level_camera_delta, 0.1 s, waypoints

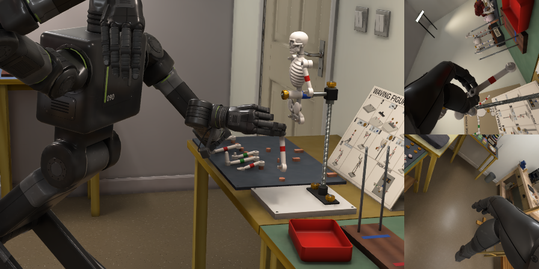R -124 190 1205, 0 100 0, 9 0 -100, 96, tips 15 -12 123, 21 106 124, 4 106 125, -13 107 122, -28 104 102. L 214 414 1659, 97 15 20, -23 22 95, 13, tips 15 -33 124, 23 -60 125, 6 -61 125, -10 -43 56, -22 -42 51. Base. Camera 617, 1 25 97, 100 -3 0

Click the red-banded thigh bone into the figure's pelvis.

R501500501499499501500 L500477483496498483487t501491498i499505498m500505498r500500500l501501501 B500500500
